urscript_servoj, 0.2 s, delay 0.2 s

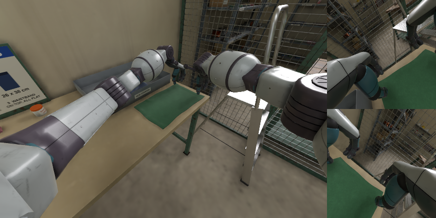R joints 122 -2 -103 49 63 -62 69, 987 164 862, 1 0 -100, 99 -11 1, 46, tips 22 25 153, 30 91 154, 6 91 154. L joints 101 29 -44 44 62 -63 -17, 1038 353 855, -1 -1 -100, -94 34 0, 46, tips 21 -25 153, 30 -91 154, 6 -91 154. Torso joints 365. Base. Head 29 41. Camera 232 40 1322, 66 36 -66, 48 -88 0
servoj([2.1229, -0.0376, -1.7998, 0.8549, 1.1006, -1.0765, 1.1986]) # right
rq_move(157) # right
set_thumb([0.022, 0.025, 0.153]) # right
set_index([0.030, 0.091, 0.154]) # right
set_middle([0.006, 0.091, 0.154]) # right
servoj([1.7601, 0.5001, -0.7717, 0.7617, 1.0854, -1.1031, -0.2984]) # left
rq_move(157) # left
set_thumb([0.021, -0.025, 0.153]) # left
set_index([0.030, -0.091, 0.154]) # left
set_middle([0.006, -0.091, 0.154]) # left
set_torso([0.365])
set_base([0.000, 0.000, 0.0000])
set_head([0.4978, 0.7215])

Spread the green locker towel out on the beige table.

servoj([2.1198, -0.0381, -1.8020, 0.8523, 1.0934, -1.0694, 1.2024]) # right
servoj([1.7597, 0.4964, -0.7724, 0.7561, 1.0811, -1.0936, -0.3009]) # left
set_thumb([0.022, -0.025, 0.153]) # left
set_base([0.000, 0.000, -0.0002])
set_head([0.4967, 0.7218])
